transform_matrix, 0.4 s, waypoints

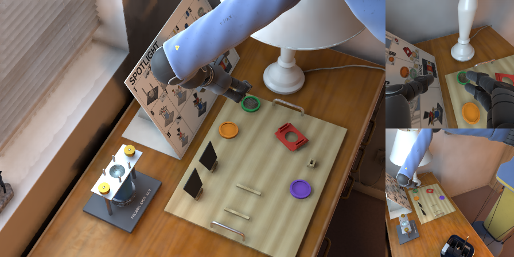R 765 -658 902, -15 -67 -73, -92 36 -13, 70, tips 0 -47 176, 15 45 177, -15 46 176. Base. Camera 406 408 2222, 24 -53 -81, -92 -39 -1
matrix: -0.349 -0.925 -0.151 0.765 -0.656 0.356 -0.666 -0.658 0.670 -0.133 -0.731 0.902; gripper: 0.070; thumb: 0.000 -0.047 0.176; index: 0.015 0.045 0.177; middle: -0.015 0.046 0.176
base: 0.000 0.000 0.000

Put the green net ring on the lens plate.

matrix: -0.145 -0.976 -0.161 0.749 -0.656 0.217 -0.723 -0.703 0.741 0.001 -0.671 0.843; gripper: 0.071; thumb: 0.000 -0.048 0.176; index: 0.015 0.046 0.177; middle: -0.015 0.045 0.177
base: 0.000 0.000 -0.001
